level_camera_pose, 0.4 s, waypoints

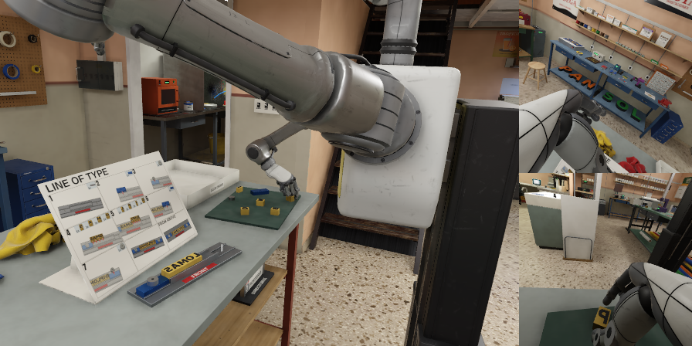R 151 506 1471, 30 91 28, 69 0 -72, 25, tips 14 22 134, 16 79 136, 7 47 80, -11 44 71. L -269 -46 825, -18 57 80, 95 -11 29, 104, tips 9 10 133, 25 -112 135, 6 -113 135, -11 -113 131. Base. Camera 542, 1 27 96, 100 -4 0
R538626618530591528569500428025t500500500i500500500m500500500r500500500 L433489456482557580595489529104t500500500i500500500m500500500r500500500 B500500500

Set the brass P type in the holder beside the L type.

R537626618530591528569500428018t501505500i500495500 L433488456482557580595489529104
